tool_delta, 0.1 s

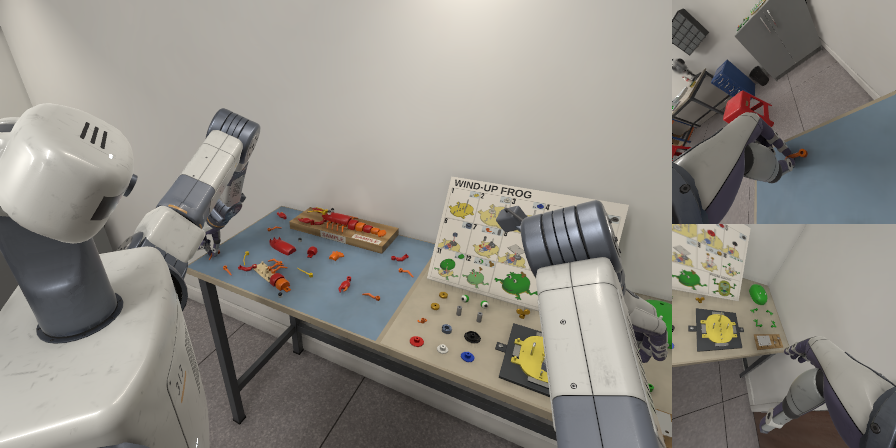R 314 396 364, 0 100 0, 96 0 29, 96, tips 15 -12 123, 21 106 124, 4 106 125, -13 107 122, -28 104 102. L -428 667 1066, 0 100 0, 94 0 -34, 0, tips 15 -36 125, 16 -54 126, 6 -44 72, -10 -40 64, -21 -39 58. Base. Camera 685, -2 48 88, 100 3 0

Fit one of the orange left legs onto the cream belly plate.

R500500500 L500500492500500500501t501493498i501506498m500500497r500500497l501500498 B500500500
